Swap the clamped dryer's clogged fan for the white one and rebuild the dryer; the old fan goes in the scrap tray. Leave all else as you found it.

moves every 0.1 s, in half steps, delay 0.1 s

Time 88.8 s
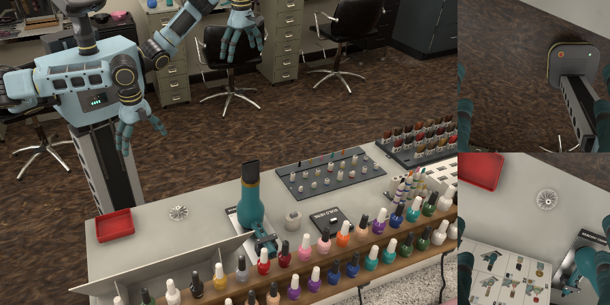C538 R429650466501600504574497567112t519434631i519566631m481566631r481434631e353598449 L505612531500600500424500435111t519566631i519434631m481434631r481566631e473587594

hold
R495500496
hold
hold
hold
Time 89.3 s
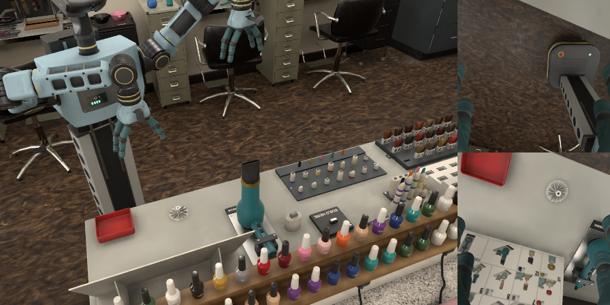C538 R429650463500600500577500563112t519434631i519566631m481566631r481434631e353599449 L505612531500600500424500435111t519566631i519434631m481434631r481566631e473587594

hold
hold
R496498501
hold
hold
R496498501
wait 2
B501502499
B503508496
B507517492
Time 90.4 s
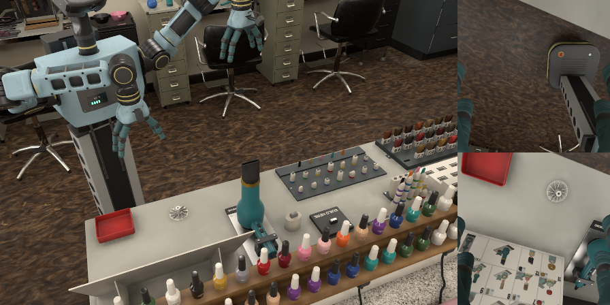C538 R428650463500600500577500563112t519434631i519566631m481566631r481434631e353599449 L505612531500600500424500435111t519566631i519434631m481434631r481566631e473587594

B512527488
B516536484
B519544480
B522550477
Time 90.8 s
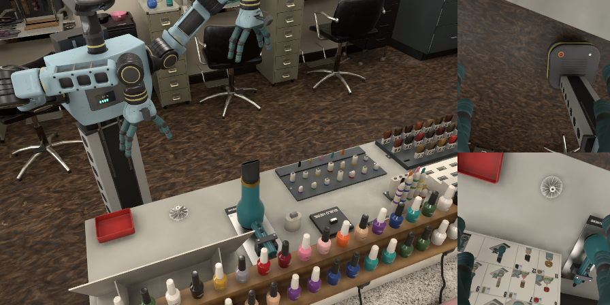C538 R435650464500600500579499561112t519434631i519566631m481566631r481434631e360599452 L514612530500600500422500438111t519566631i519434631m481434631r481566631e485587594

B525555475
B526559473
B527562472
L498500501 B528562471
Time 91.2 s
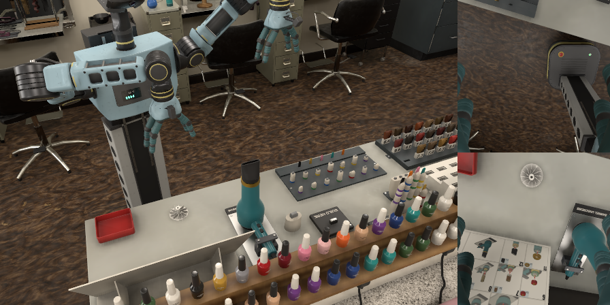C538 R453650466500600500584500555112t519434631i519566631m481566631r481434631e377599460 L537612526500600500418500443111t519566631i519434631m481434631r481566631e511587592

B528561472
B526559473
B524555475
B522549477
